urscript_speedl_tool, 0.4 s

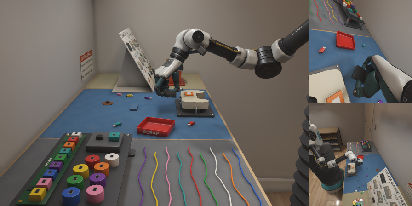R 48 314 1047, 1 100 1, -80 1 -59, 23, tips 17 20 106, 17 73 108, 6 44 66, -10 41 59, -21 40 54. Base. Camera 372, 0 31 95, 100 0 0

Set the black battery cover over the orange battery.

speedl(in_tool([0.033, -0.126, -0.019, 0.01, 0.00, 1.14]), a=5)
rq_move(234)
set_thumb([0.000, 0.000, 0.000])
set_index([0.000, 0.000, 0.000])
set_middle([0.000, 0.000, 0.000])
set_ring([0.000, 0.000, 0.000])
set_little([0.000, 0.000, 0.000])
set_base([0.000, 0.000, 0.000])
